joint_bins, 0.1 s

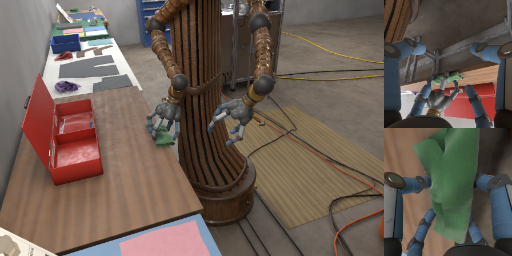R joints 12 -56 29 119 0 -71 -33, -70 -524 855, -28 -31 -91, 96 0 -29, 89, tips 0 -54 178, 52 0 178, 0 55 178, -51 0 178. L joints -56 51 -38 27 65 -79 -149, 242 -474 932, -56 -12 -82, 71 -57 -40, 119, tips 0 70 179, 70 0 179, 0 -69 179, -69 0 179. Torso joints 601. Base. Camera 654 -1505 1599, -42 75 -51, 88 47 -3

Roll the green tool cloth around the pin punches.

128 128 127 128 127 127 129 58 128 133 127 121 128 125 128 121 126 135 128 125 128 128 128 128 128 128 128 156 128 128 128 128 128 128 128 128 128 128 128 128 128 128 128 128
